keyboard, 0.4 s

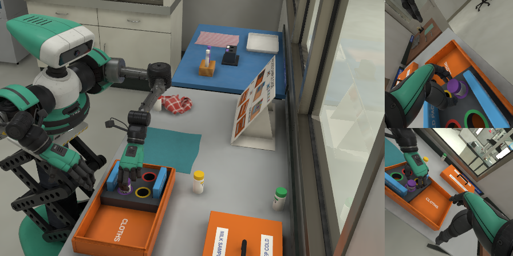R -316 779 880, 1 100 0, 100 -1 -5, 96, tips 15 -12 123, 21 106 124, 4 106 125, -13 107 122, -28 104 102. L -182 921 1045, 0 100 -4, 18 4 98, 47, tips 15 -16 124, 24 -77 126, 6 -78 126, -10 -40 64, -22 -40 58. Base. Camera 1014, 2 55 83, 100 -4 0

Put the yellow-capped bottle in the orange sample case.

L> d73 r25 w10 i1 q8 z15 thumb 0 8 0 index -1 -8 0 middle 0 -8 -1 ring 1 -1 2 little 1 1 1
